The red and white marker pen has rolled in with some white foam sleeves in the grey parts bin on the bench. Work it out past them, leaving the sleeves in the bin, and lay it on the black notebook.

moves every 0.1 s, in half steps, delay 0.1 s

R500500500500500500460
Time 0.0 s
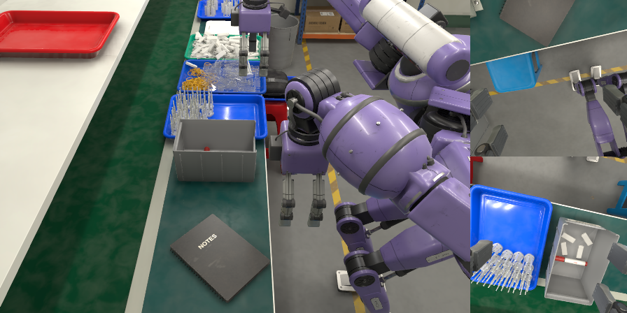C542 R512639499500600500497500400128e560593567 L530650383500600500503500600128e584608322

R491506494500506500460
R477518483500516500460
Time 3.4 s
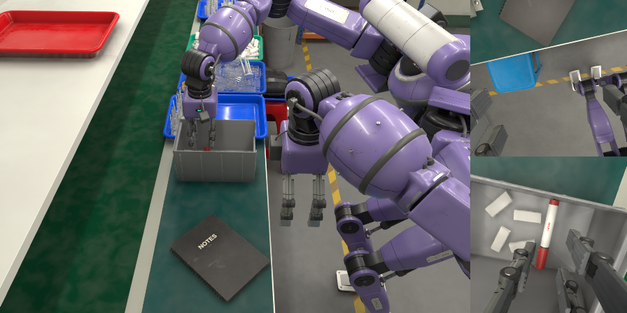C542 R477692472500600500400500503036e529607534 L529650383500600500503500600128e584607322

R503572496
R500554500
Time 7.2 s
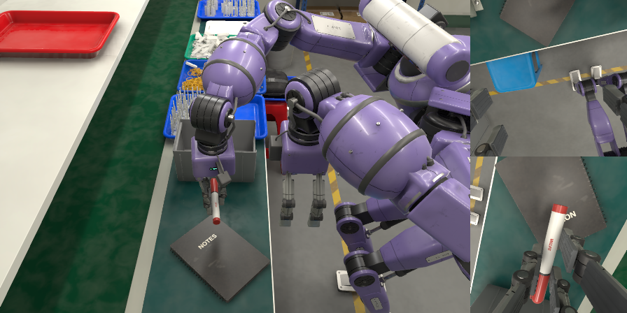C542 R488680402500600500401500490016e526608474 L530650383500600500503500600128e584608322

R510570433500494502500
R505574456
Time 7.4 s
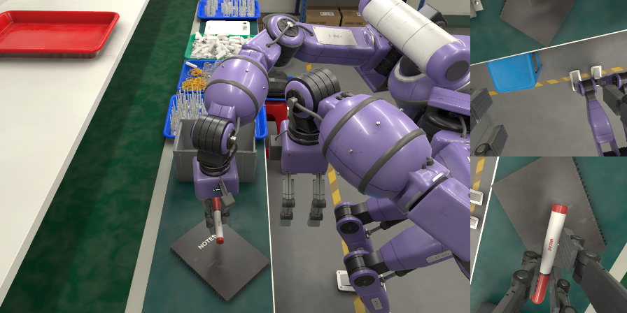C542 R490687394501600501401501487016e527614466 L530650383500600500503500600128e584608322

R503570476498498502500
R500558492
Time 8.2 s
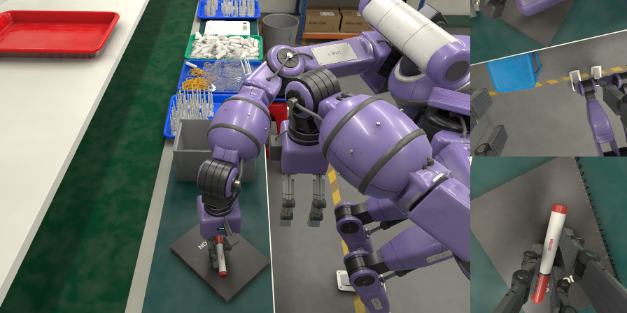C542 R490704389500600500401500486016e527623462 L530650383500600500503500600128e584608322

hold
R500502500500500500514
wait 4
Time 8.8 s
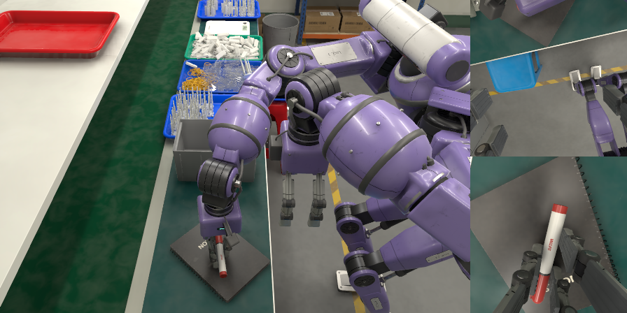C542 R490704389500600500401500486017e527623463 L530650383500600500503500600128e584608322

hold
hold
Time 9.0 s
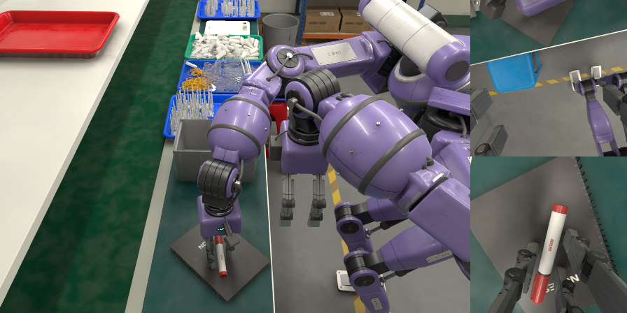C542 R490704389500600500401500486030e527623463 L530650383500600500503500600128e584608322

hold
R500486500500500500510
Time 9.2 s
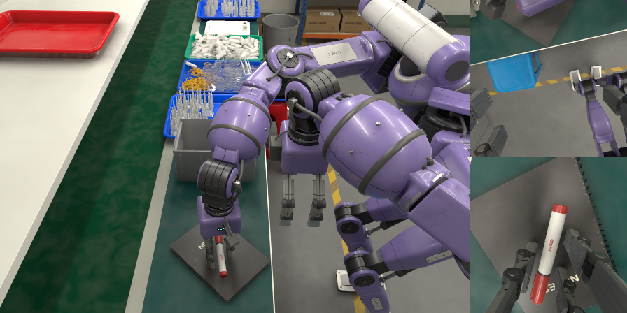C542 R490704389500600500401500486030e527623462 L530650383500600500503500600128e584608322

R500464500
R500438500500500500522
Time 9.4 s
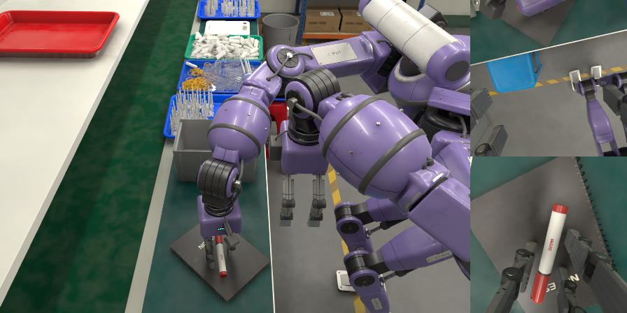C542 R490702389500600500401500486040e527621463 L529650383500600500503500600128e584608322

R500418500
R500414500e510450500 Le500498500
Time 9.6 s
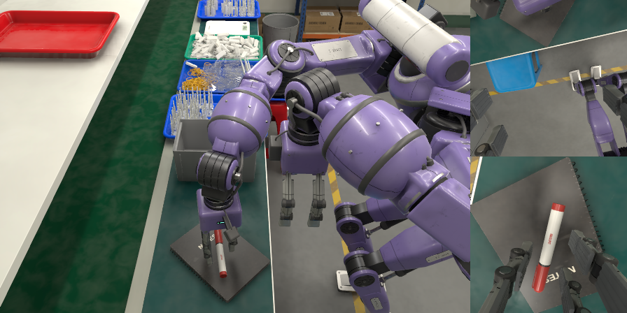C542 R490694389499600500401499486056e528616464 L530650383500600500503500600128e584608322

R500426500
R500452500
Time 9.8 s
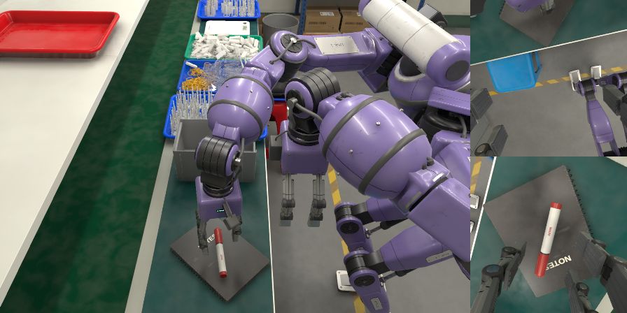C542 R490685389499600500401499486060e529611464 L530650383500600500503500600128e584608322

R500480500
hold
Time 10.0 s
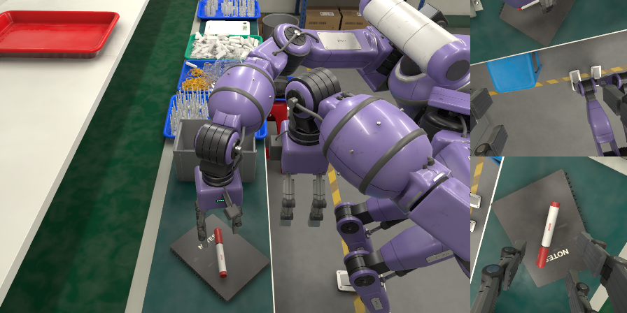C542 R490680389500600500401500486060e529610463 L530650383500600500503500600128e584608322

hold
hold
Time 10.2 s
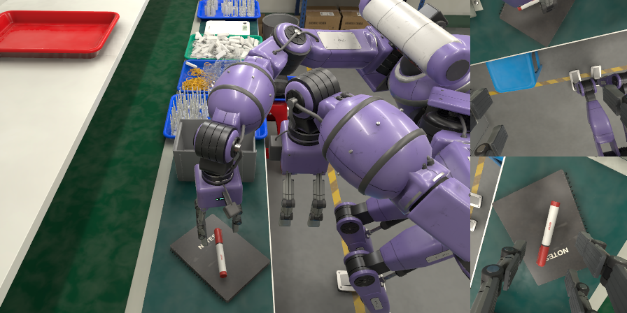C542 R490680389500600500401500486060e529610463 L529650383500600500503500600128e584608322

hold
hold
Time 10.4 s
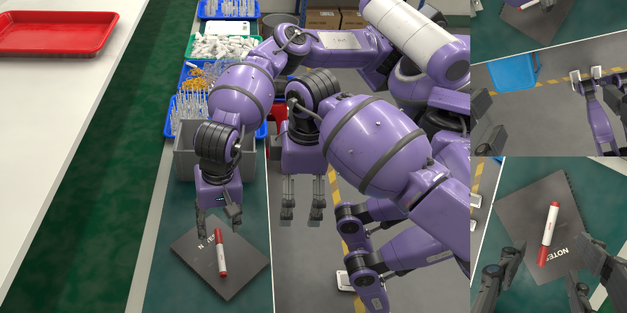C542 R490680389500600500401500486060e529610463 L530650383500600500503500600128e584608322

hold
hold
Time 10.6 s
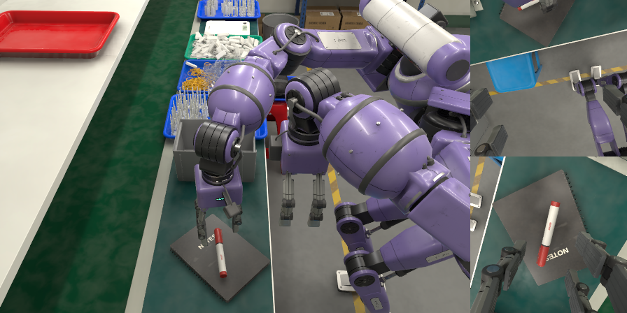C542 R490680389500600500401500486060e529610463 L530650383500600500503500600128e584608322

hold
hold
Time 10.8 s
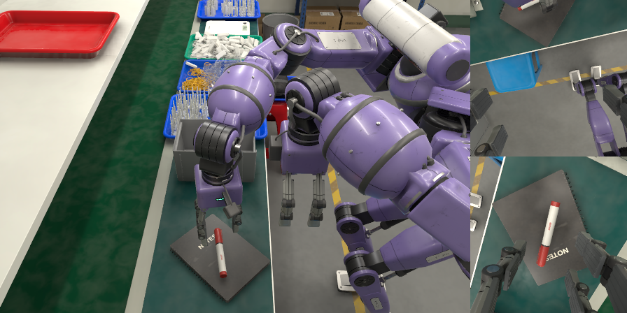C542 R490680389500600500401500486060e529610463 L530650383500600500503500600128e584608322

done
